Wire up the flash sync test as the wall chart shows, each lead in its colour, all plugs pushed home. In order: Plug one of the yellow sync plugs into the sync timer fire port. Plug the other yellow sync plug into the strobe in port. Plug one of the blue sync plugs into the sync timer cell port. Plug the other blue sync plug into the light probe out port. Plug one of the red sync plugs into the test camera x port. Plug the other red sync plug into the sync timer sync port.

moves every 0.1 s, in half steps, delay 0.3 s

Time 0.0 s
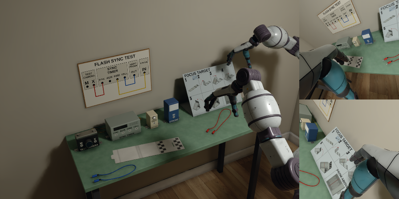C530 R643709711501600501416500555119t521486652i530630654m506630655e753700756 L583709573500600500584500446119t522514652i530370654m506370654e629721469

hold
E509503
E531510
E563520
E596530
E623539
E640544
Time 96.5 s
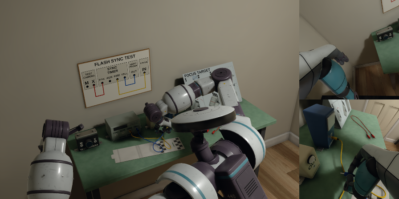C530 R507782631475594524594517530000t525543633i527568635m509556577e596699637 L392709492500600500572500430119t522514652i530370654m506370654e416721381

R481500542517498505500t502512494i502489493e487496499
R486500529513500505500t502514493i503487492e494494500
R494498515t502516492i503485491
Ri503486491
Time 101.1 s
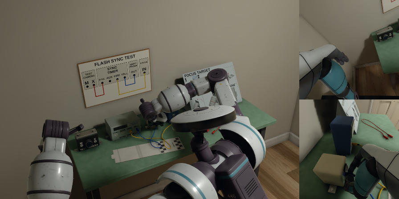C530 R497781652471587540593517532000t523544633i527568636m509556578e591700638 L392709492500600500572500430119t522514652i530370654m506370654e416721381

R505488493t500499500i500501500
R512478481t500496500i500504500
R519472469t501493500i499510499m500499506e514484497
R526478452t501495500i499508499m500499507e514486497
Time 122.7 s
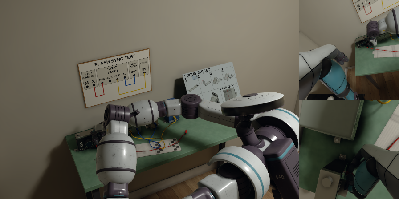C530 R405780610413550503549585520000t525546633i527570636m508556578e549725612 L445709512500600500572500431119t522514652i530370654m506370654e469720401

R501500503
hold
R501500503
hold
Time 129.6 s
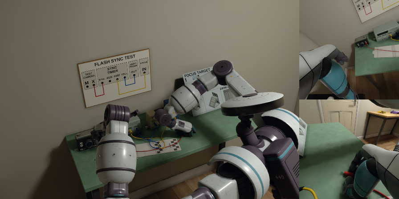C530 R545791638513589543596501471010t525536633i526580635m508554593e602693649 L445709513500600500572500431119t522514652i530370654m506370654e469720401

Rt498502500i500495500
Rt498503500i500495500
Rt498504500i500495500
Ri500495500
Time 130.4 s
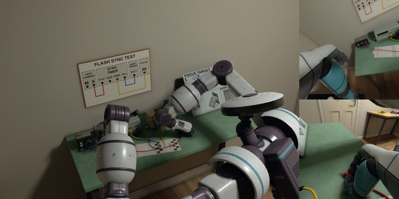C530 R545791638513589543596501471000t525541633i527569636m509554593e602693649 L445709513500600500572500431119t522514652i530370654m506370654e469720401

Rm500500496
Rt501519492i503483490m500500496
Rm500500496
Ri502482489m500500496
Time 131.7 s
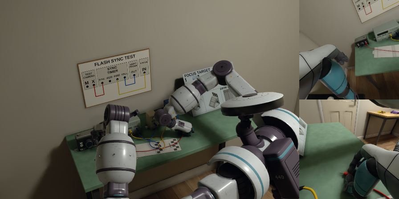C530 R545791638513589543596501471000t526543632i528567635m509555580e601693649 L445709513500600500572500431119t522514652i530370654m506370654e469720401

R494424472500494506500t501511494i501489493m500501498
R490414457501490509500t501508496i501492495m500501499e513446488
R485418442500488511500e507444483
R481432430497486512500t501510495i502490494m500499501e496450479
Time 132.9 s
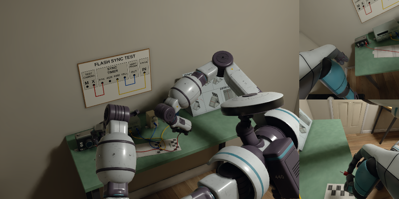C530 R532763601486590541598518493000t525543633i529567636m509556578e595674639 L445709513500600500572500431119t522514652i530370654m506370654e469720401

R400488453493484512500
R399488457495484513500
R398494474494484515500
R398502495494486515500
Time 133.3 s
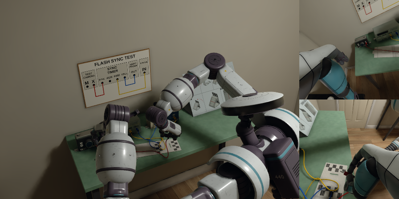C530 R512760588475590536596526502000t525543633i528567636m509556578e582673631 L445709513500600500572500431119t522514652i530370654m506370654e469720401

R398512521495486513500e473522487
R396516537495484513500e476524490
R398520545495484513500e478532495
R397520546494484515500e478534495
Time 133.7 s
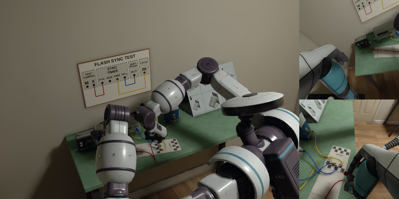C530 R490759584464588530593535511000t525543633i528567636m509556578e571676624 L445709513500600500572500431119t522514652i530370654m506370654e469720401

R399522547492484514500e478538495
R401526546492484514500e475538492
R411542544495486513500
R425558541495486513500
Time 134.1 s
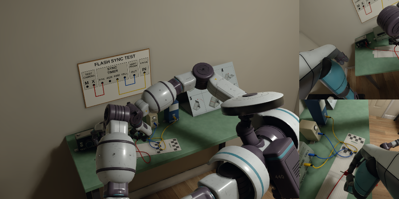C530 R468763593454586520588543519000t525543633i528567636m509556578e565683622 L445709513500600500572500431119t522514652i530370654m506370654e469720401

R444566537495488511500
R461562538496492509500
R476546531
R487528527
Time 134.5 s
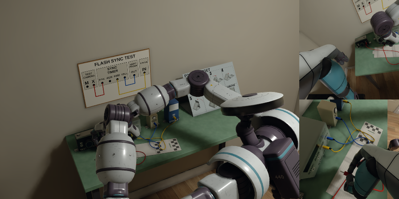C530 R449772601446583511582550526000t525543633i528567636m509556578e559692620 L445709513500600500572500431119t522514652i530370654m506370654e469720401

R494512515
Rt504515492i503486491
Rt503511494i501489493m500501499
R501500503t503508496i502493495
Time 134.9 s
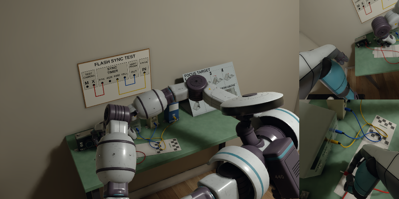C530 R445780607443582508580553527000t525543633i528567636m509556578e558700620 L445709513500600500572500431119t522514652i530370654m506370654e469720401

hold
Rm500500501
hold
hold
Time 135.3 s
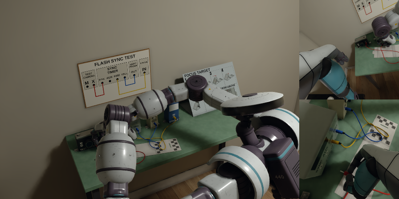C530 R445781607443582508580553527000t526543633i528568635m509557577e558700621 L445709513500600500572500431119t522514652i530370654m506370654e469720401

R496500509502496501500
R492500519502492501500
R486500535502488501500
R482500544502486501500
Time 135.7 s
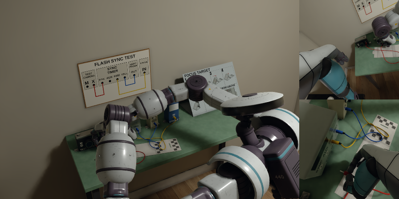C530 R444781607443582508580553528000t526543633i528568635m509556578e558700621 L445709513500600500572500431119t522514652i530370654m506370654e469720401

R484500539502488501500
R489498526502490501500i501492496
R495498513
hold
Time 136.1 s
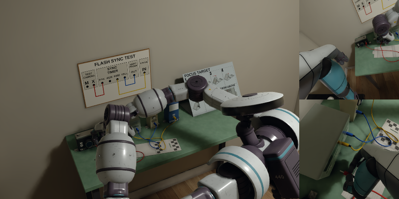C530 R441781615442581504577553536000t526543633i528568635m509556578e558702621 L445709513500600500572500431119t522514652i530370654m506370654e469720401

hold
R501500498502500501500
hold
R500500500
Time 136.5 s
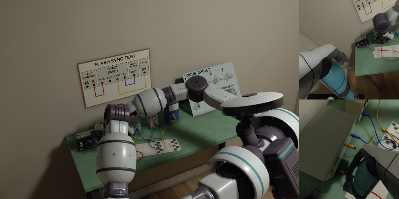C530 R440780617442581503576553538000t526543633i528568635m509556578e559702622 L445709513500600500572500431119t522514652i530370654m506370654e469720401

R499500502
R497502507498500499500
R493504512494500498500
R493504512
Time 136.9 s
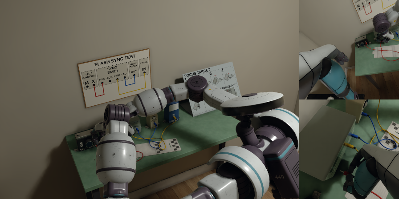C530 R440780617442581503576553539000t526543633i528568635m509556578e559702622 L445709513500600500572500431119t522514652i530370654m506370654e469720401

R495502511
R496500509
R496498509
R497500507
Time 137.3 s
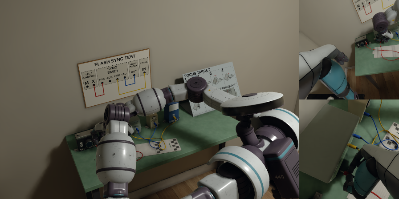C530 R439781619443582501576553538000t526543633i528568635m509556578e558703622 L445709513500600500572500431119t522514652i530370654m506370654e469720401

R497500507
R497500507
R497500507
R498500506t502509496i501491495
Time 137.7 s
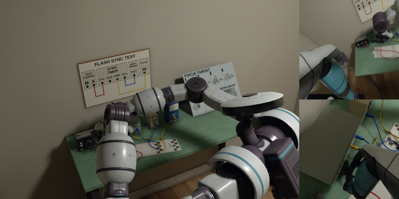C530 R439781621442582501576553538000t526543633i528568635m509556578e558704621 L445709513500600500572500431119t522514652i530370654m506370654e469720401

Rt502511495i502489494
Rt502513494i502488493
Rt503515493i503486492
Rt503517491i503484490
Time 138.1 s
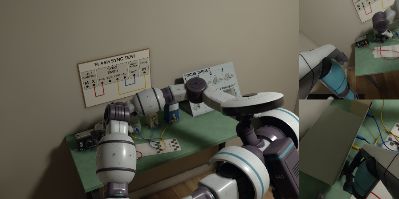C530 R438781622442582501576553538000t526543633i527568635m509556578e557704621 L445709513500600500572500431119t522514652i530370654m506370654e469720401

Rt503519490i504483489
hold
R497500507
R495500511
R494502515
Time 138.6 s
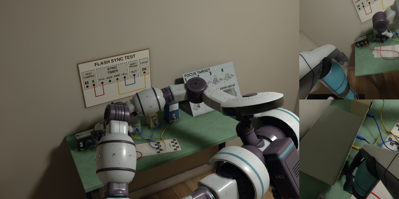C530 R438781622442582501576553538000t526543633i528568635m509556578e557704621 L445709513500600500572500431119t522514652i530370654m506370654e469720401

R495502513
R496500516
R495500517
R493502517
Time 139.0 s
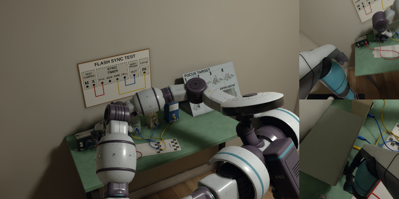C530 R437781623442582501576553538000t526543633i527568635m509556578e557705621 L445709513500600500572500431119t522514652i530370654m506370654e469720401

R492502519
R494502515
hold
R498500510
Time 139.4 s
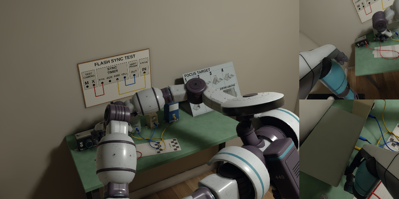C530 R437781624442582501576553538000t525544633i527568636m509556578e557705621 L445709512500600500572500431119t522514652i530370654m506370654e469720401

R500500506
R500500504
hold
hold
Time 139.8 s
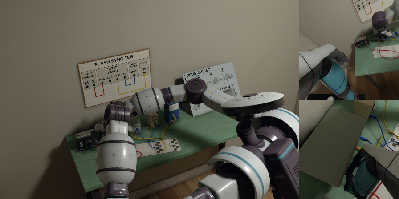C530 R437781625442582502576553538000t525544633i527568636m509556578e557705620 L445709512500600500572500431119t522514652i530370654m506370654e469720401

R500500504t504514493i503487492
R501500503t501505498i501495498
Rt500499500i500501500
R501498503
R506492502t500499500
R512486498t500499500i500501500
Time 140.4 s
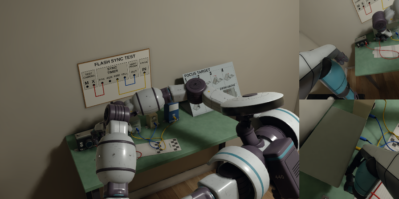C530 R437781625442582502576553538000t525543633i527568636m509556578e557705621 L445709513500600500572500431119t522514652i530370654m506370654e469720401

R522478489t500497499i499503500
R529474477t500494500i499509500m500499504
R533478457i499509500m500499507e521468513 Le499500502
R535486441t499498501m500500507
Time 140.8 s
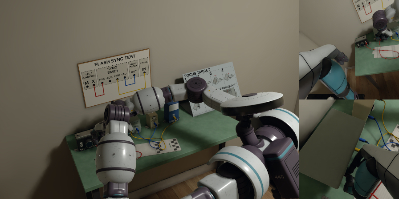C530 R438779625442582502576553538001t525541633i527569636m509556578e558704622 L445709513500600500572500430119t522514652i530370654m506370654e469720401

R530492443t500501500m500500508
R522496457m500500507
R511498479m500499506
hold
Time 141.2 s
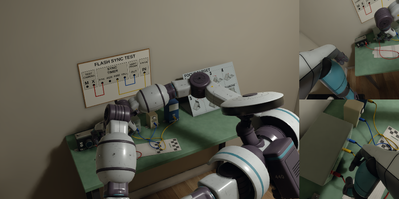C530 R445775616442581502576553538010t524536633i526578636m509555585e563698625 L445709513500600500572500430119t522514652i530370654m506370654e469720401

hold
hold
hold
hold
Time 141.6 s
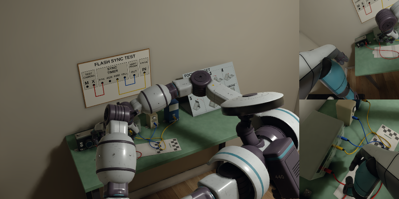C530 R448774610442582502576553538009t524537633i526579636m509555592e564696625 L445709513500600500572500431119t522514652i530370654m506370654e469720401

R507484483t500497500i500504499
R515464463t500493501i499507500
R525442443t500490501i499509500
R532430431t500490502i499508500
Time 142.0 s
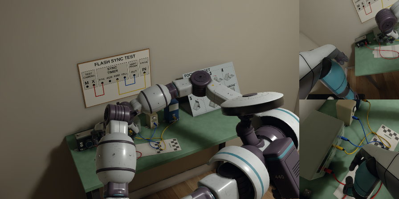C530 R448774610442582501576553537009t524537633i526579636m509554593e563696625 L445709513500600500572500431119t522514652i530370654m506370654e469720401

R535424426500500500500t500494500
R532426427t500498499e509444484
R527438440
R519454454
